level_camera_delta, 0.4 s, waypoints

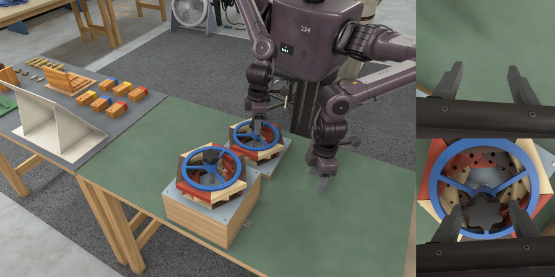R 137 692 862, 0 100 0, 1 0 -100, 60. L 299 730 626, 0 100 0, 5 0 -100, 60. Base. Camera 822, -4 65 76, 100 5 0

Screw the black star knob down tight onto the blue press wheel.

R500500501500492500460 L500500500
